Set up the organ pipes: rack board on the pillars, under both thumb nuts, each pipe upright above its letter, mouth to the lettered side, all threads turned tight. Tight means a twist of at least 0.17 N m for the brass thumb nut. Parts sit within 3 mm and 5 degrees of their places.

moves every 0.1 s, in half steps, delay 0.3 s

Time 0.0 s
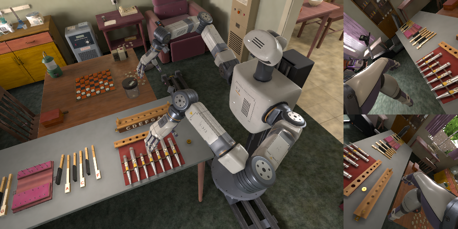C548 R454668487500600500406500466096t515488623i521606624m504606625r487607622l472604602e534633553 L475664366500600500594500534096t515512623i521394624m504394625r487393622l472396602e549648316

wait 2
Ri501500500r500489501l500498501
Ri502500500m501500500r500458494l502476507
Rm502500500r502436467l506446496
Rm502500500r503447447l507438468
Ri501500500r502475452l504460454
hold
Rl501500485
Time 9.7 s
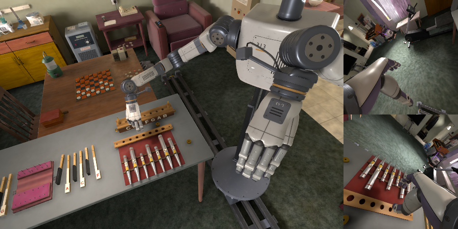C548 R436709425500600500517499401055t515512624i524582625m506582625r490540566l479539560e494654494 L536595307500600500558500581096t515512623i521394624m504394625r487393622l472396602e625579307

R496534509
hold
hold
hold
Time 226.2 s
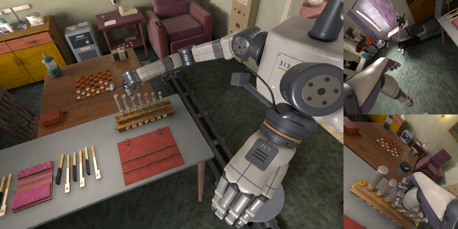C548 R424691464500600501457499590018t515529625i523562626m506563625r490540563l479540557e509641479 L523595287500600500575500567096t515512623i521394624m504394625r487393622l472396602e610579268

R499500502t500504500m501499500
Rm500499500r500500499
Rt500501500r500500499
Rt500498500i500501500m499501500
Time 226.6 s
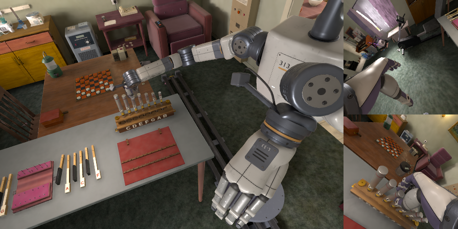C548 R423691464500600501457499590018t515529624i523562625m506563625r490540564l478540558e509641479 L523595287500600500575500567096t515512623i521394624m504394625r487393622l472396602e610579268

hold
Rt500500499i500499500m500500499
R500502500t500496500i500505500m500505500r500500501
Rt500495500i500507500m500506500r500500502l500500501
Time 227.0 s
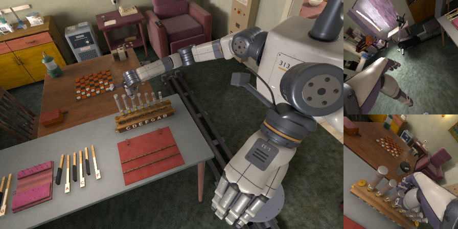C548 R423691464500600501457499590018t515530625i523562625m506563625r490540563l478540558e509641479 L523595287500600500575500567096t515512623i521394624m504394625r487393622l472396602e610579268

hold
Rm501503500
Rr500500501l501500501
hold
hold
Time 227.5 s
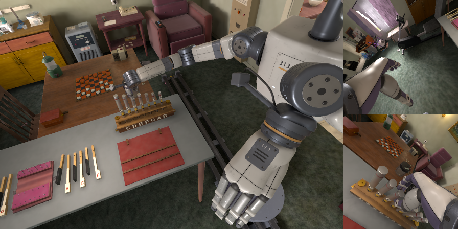C548 R423691464500600501457499590029t515525624i523569625m506569625r490540565l478540559e509641479 L523595287500600500575500567096t515512623i521394624m504394625r487393622l472396602e610579268

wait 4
R500492500
R500478500
R500456500
R500440500
R500430500
